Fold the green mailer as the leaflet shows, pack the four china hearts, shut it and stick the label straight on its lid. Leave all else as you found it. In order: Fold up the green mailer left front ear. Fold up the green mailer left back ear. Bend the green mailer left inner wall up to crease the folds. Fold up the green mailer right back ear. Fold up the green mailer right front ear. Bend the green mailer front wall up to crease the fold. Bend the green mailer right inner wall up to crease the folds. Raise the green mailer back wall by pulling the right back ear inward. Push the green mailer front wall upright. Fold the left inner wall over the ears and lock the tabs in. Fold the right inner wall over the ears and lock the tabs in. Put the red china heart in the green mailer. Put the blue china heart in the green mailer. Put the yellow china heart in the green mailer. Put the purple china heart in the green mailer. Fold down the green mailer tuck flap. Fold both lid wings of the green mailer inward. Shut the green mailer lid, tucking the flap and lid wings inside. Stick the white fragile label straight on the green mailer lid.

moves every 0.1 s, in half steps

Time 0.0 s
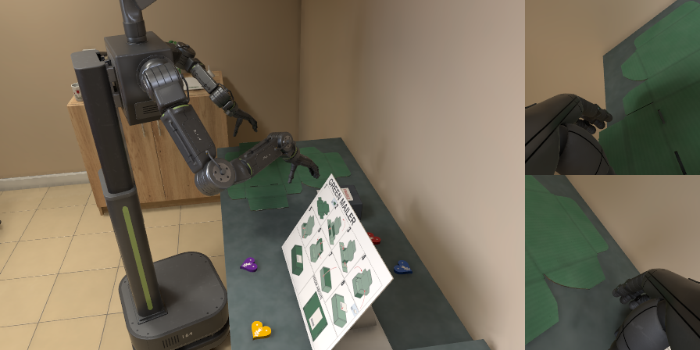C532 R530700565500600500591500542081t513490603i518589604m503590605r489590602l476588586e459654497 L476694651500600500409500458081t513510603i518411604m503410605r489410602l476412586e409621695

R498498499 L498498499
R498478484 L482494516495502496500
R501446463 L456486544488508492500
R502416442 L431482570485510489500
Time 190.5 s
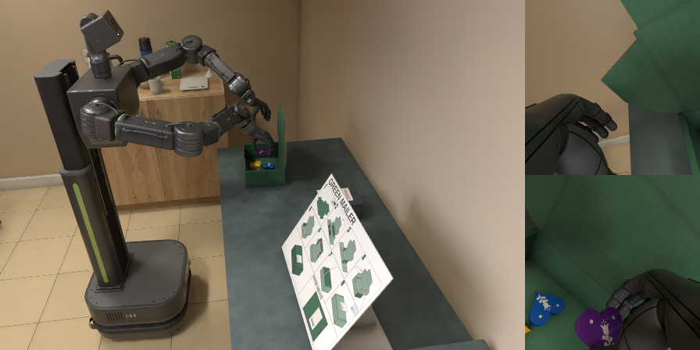C532 R494695607499600500600501505042t513513604i518567605m503568606r490562602l477563592e435644539 L493684658500600500417500444056t513495605i518426605m503426605r489426602l477426592e421614694

R500498515
hold
hold
hold
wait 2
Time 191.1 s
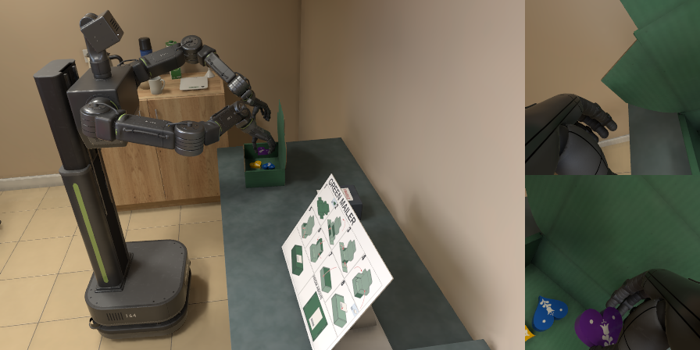C532 R495695609500600500600500506042t513513604i518567605m503568606r490562602l477563592e435644540 L493684658500600500417500444056t513495605i518426605m503426605r489426602l477426592e421614694

R497498497
hold
hold
Rt500518497m501492498
hold
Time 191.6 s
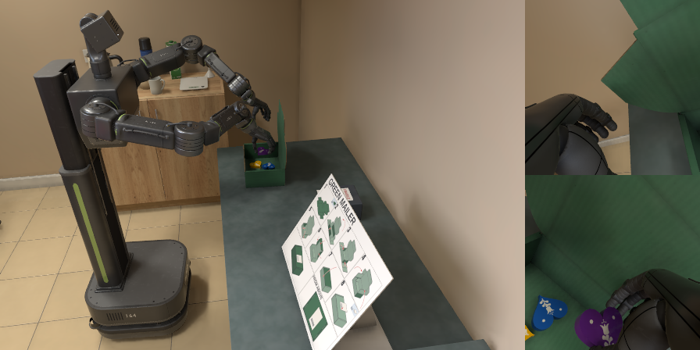C532 R495694609500600500600500505042t513513604i518567605m503568605r490562602l477563592e435644540 L493684658500600500417500444056t513495605i518426605m503426605r489426602l477426592e421614694

hold
R511538500
R523576504
R529604504
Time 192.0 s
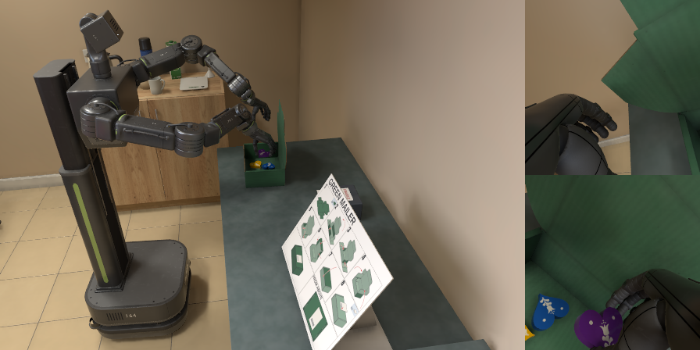C532 R496699609500600500600500505042t512513605i518567605m503568605r490562602l477563592e435646542 L493684658500600500417500444056t513495605i518426605m503426605r489426602l477426592e421614694

R525606503
R515592500
R507576499e494534528
R502552501
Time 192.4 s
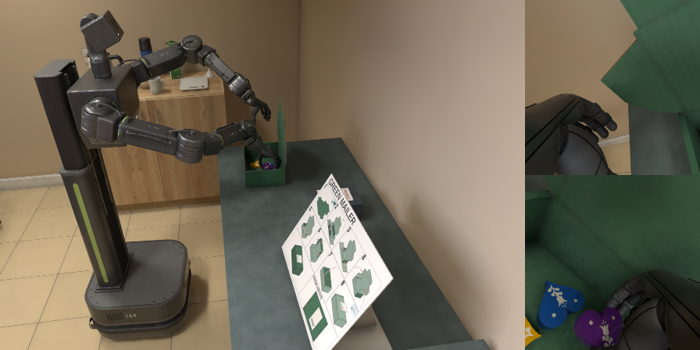C532 R500715610500600500600500506042t512513605i518567605m503568605r490562602l477563592e434655547 L493684658500600500417500444056t513495605i518426605m503426605r489426602l477426592e421614694

R500534500t502519496i498490499
R498518499
R498508499
hold
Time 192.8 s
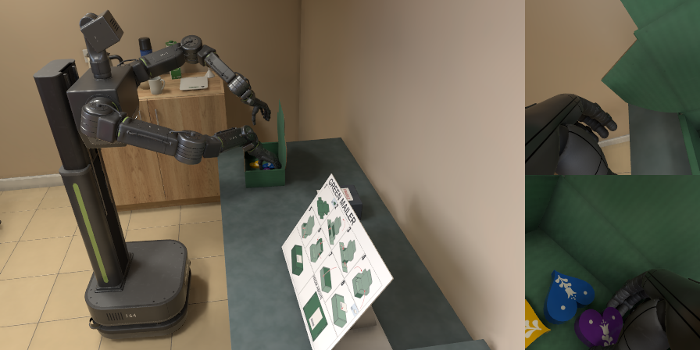C532 R500720610500600500600500506042t513513604i517568605m503568605r490562602l477563592e433656548 L493684658500600500417500444056t513495605i518426605m503426605r489426602l477426592e421614694

hold
hold
Rt500509499i500494500m501496500
Rt499500500i500499500m500499500
Rt500499500i500501500m500501500r500501500l500501500
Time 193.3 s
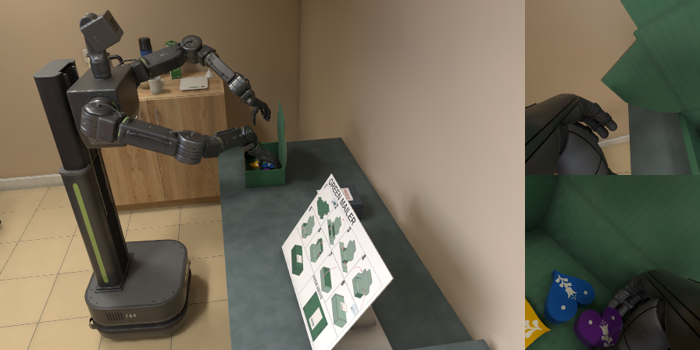C532 R500720610500600500600500505044t513512605i517568606m503568606r490562602l477563592e433656548 L493684658500600500417500444056t513495605i518426605m503426605r489426602l477426592e421614694

Rt500499500i500502500m500502500r500502500l500502500
Rt500499500i500503500m500503500r500503500l500503500
Rt500498500i500503500m500503500r500504500l500504500
Rt500494500i500505500m500506500r500510500l500510500
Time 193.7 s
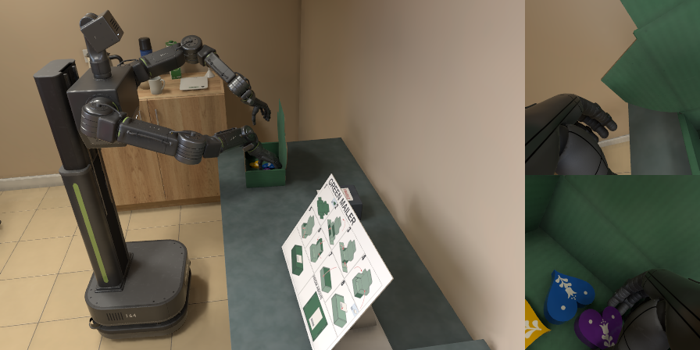C532 R500720610500600500600500506049t513509605i517571605m503571606r490566602l477567592e433656548 L493684658500600500417500444056t513495605i518426605m503426605r489426602l477426592e421614694

Ri500503500r500509500l500508500
Ri500501500m500505500l500504500
Rt500499500l500501500
Rl500501500
Rm500499500l500501500
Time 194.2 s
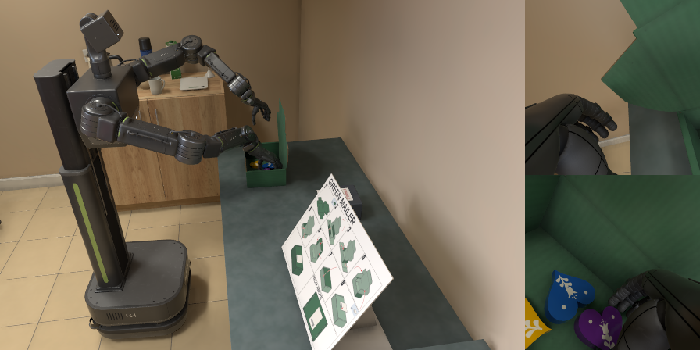C532 R500720610500600500600500506057t513505605i517574606m503576606r490573602l477575592e433656548 L493684658500600500417500444056t513495605i518426605m503426605r489426602l477426592e421614694

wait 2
R498490499m500498500
R498478499
R498454499m500498500
R496430498
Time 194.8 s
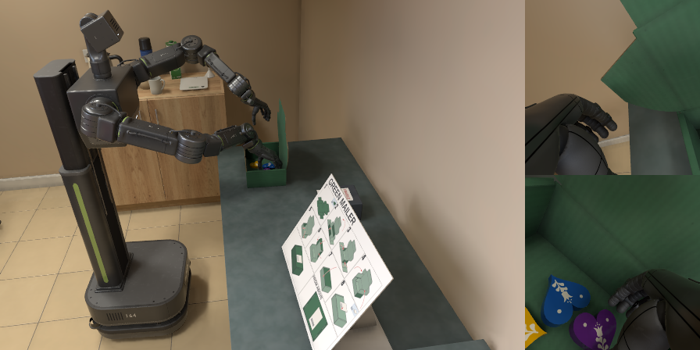C532 R500717610500600500600500505056t513505605i517574606m503574606r490573602l477575592e434655548 L493684658500600500417500444056t513495605i518426605m503426605r489426602l477426592e421614694

R496426498
R496448498
hold
hold
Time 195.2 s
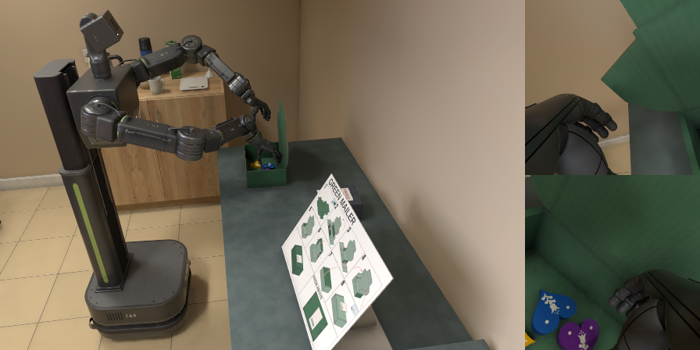C532 R500708610500600500600500506056t513505605i517574606m503574606r490573602l477575592e435651545 L493684658500600500417500444056t513495605i518426605m503426605r489426602l477426592e421614694

hold
R498498499
R496490498t500502500i500498500m500497500r500497500l500498500 L498496499499502497500t500499500i500503500m500503500r500503500l500502500
R481454498t500508500i500492500m500491500r500491500l500492500 L496492498493510490500t500497500i500505500m500505500r500505500l500504500
R466412498501500498500t500511500i500489500m500489500r500489500l500489500e506458472 L496484498488522483500i500505500m500505500r500505500
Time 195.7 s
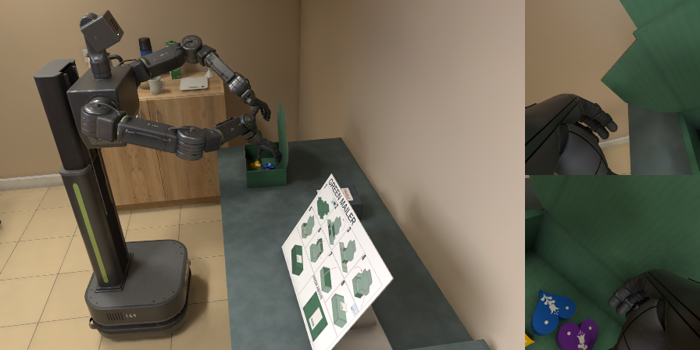C532 R500706610500600500600500505050t513507605i517571606m503570606r490570602l478571592e435650545 L493684658501600499416500445053t513494605i518429605m503429605r489429602l477429592e420614695

R459382503509504489500t500502500i500499500m500499500r500495500l499496500e504450458 L495480498483530479500t500497500m500504500
R460372511520506480500t500509499i500496499m500498499r500496500l499497500e501452454 L495478498480534476500t500497500m500502500
R469372515527508470500t500502500i500496500m500497500e497464457 L495480496478534475500t500497500
R481374518531506466500t500504500e496468461 L497482497479534473500t500497500i500503500m500501500
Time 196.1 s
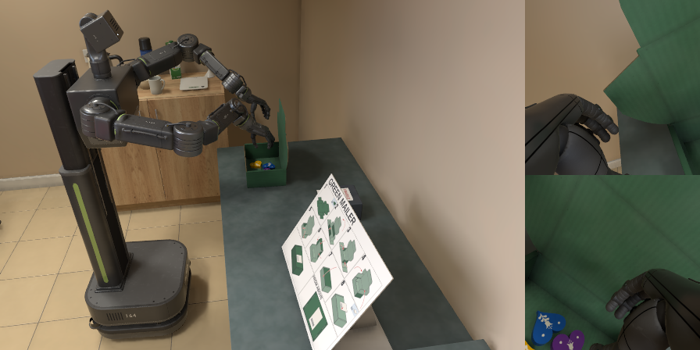C532 R494687612509599508599490502035t513516604i517564605m503564605r490563602l477565592e435643537 L493681658513598488408507460046t513491605i518432605m503432605r489431602l477430592e414615704

R491376520530504463500t500505500i500497500m500497500 L497484497479534473500t500499500i500501500m500500499e463516549
R499376522531500461500t500501500i500499500 L497484497481534474500m500500499
R510376522530498463500 L497486497481534474500i500499500m500499500
R523378521530494463500 L497490497482534472500m500500501
